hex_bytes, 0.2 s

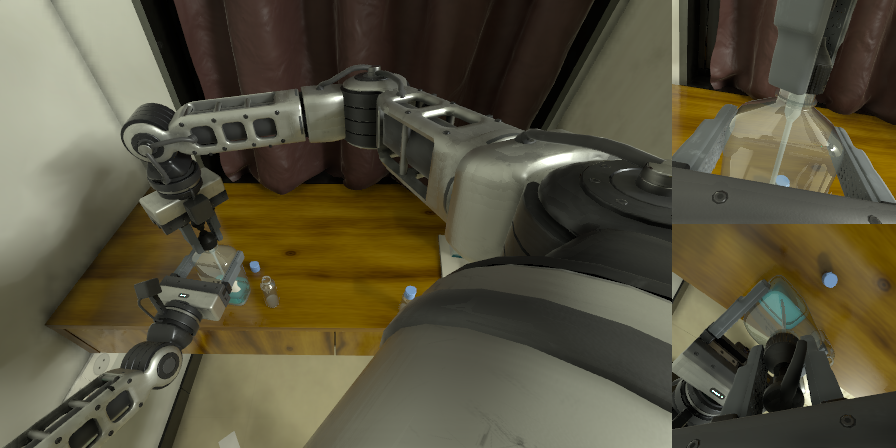R -236 388 345, 0 100 0, 63 0 77, 30. L -236 443 354, 17 0 99, 99 0 -17, 79. Base. Head -48 45. Camera 1338, 0 71 71, 100 0 0

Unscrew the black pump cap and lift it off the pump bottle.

7F68067E7800800800D1A80080080080080080055E800800800800800
